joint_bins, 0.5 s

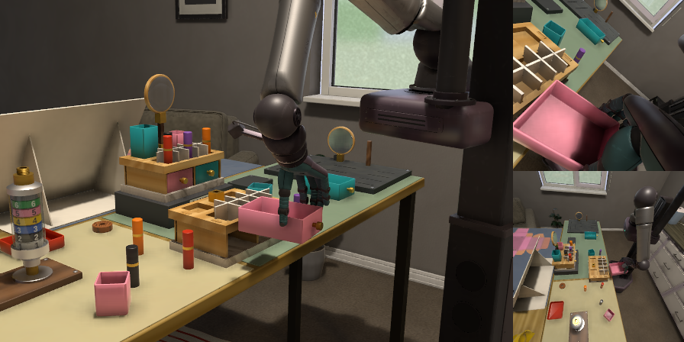R joints -67 61 26 97 142 -71 8, 140 345 111, 3 -1 -100, 31 -95 2, 89, tips 15 -3 125, 21 102 125, 3 100 126, -13 100 121, -28 97 106. Torso joints 842. Base. Camera -599 1088 452, 73 -64 -24, -65 -76 1

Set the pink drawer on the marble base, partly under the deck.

123 148 122 116 123 137 131 197 128 128 128 128 128 128 128 128 128 128 128 128 128 128 128 128 128 128 128
